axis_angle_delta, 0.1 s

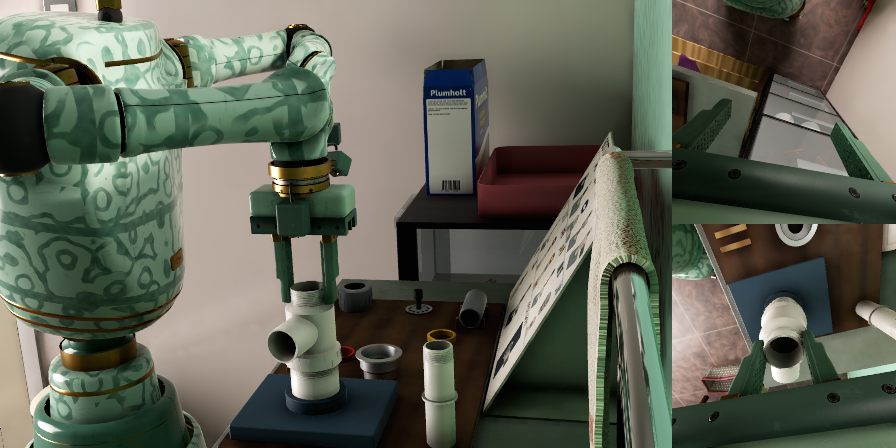R 447 -402 169, 0 -1 -100, 99 -15 0, 40. L 364 191 154, 0 0 -100, 0 100 0, 110. Base. Camera 634 -1375 514, -15 95 -26, 99 14 -6

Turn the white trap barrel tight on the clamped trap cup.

right position: 0.0 -0.1 -0.1; rotation: 0.00 -0.02 -1.00 28.8; gripper: 3.1
left position: 0.0 0.0 0.0; rotation: 0.55 0.83 -0.10 0.1
base: 0.0 0.0 0.0
